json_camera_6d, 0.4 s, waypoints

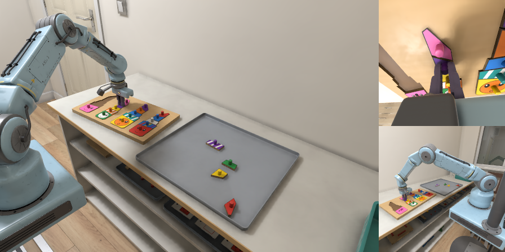R -338 -114 1238, -4 83 55, 83 34 -45, 11. Base. Camera 637, 4 -83 -55
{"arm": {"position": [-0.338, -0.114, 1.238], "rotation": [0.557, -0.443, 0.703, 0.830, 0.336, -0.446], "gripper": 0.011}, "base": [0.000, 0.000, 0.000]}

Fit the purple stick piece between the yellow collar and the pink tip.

{"arm": {"position": [-0.339, -0.114, 1.240], "rotation": [0.557, -0.442, 0.703, 0.830, 0.335, -0.446], "gripper": 0.025}, "base": [0.000, 0.000, 0.000]}
